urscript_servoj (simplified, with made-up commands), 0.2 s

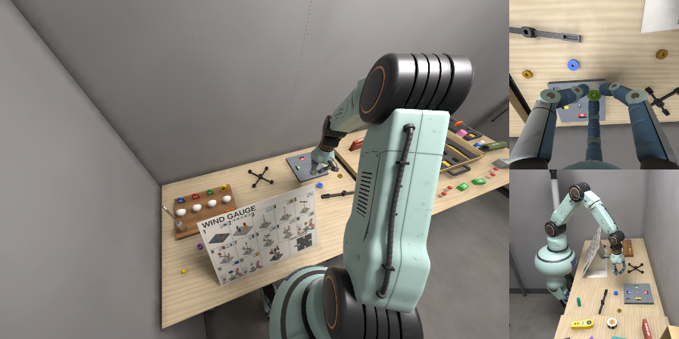R joints 26 34 103 4 39 -88, 441 -224 143, 0 0 -100, 51 86 0, 18, tips 0 -17 146, 15 8 146, -14 8 146. Torso joints 305. Base. Camera 42 190 771, 60 -17 -78, -27 -96 0
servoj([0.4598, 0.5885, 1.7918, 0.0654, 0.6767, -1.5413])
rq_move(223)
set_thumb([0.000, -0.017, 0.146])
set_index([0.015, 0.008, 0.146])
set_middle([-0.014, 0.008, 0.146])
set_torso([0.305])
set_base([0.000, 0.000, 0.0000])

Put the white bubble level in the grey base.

servoj([0.4953, 0.6721, 1.6674, 0.0670, 0.7189, -1.5247])
rq_move(249)
set_thumb([0.000, -0.005, 0.141])
set_index([0.000, 0.000, 0.138])
set_middle([0.000, -0.002, 0.138])
set_base([0.000, 0.000, 0.0001])
